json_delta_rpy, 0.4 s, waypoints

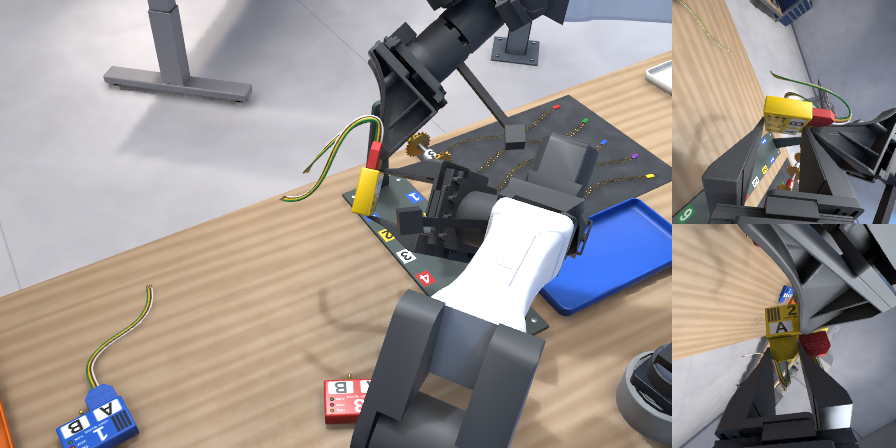R 343 152 248, 11 84 -53, -58 49 65, 34. L 301 193 233, 93 15 -34, 36 -59 72, 49. Camera -134 586 757, 57 -43 -70, -61 -79 -1

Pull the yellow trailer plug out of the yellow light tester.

{"right": {"position": {"x": 0.5, "y": 17.7, "z": 2.1}, "rotation": {"roll": 0.4, "pitch": -0.5, "yaw": 0.0}, "grip": 0.32}, "left": {"position": {"x": 0.7, "y": 18.0, "z": 2.0}, "rotation": {"roll": 0.5, "pitch": -0.6, "yaw": -0.3}, "grip": 0.52}}
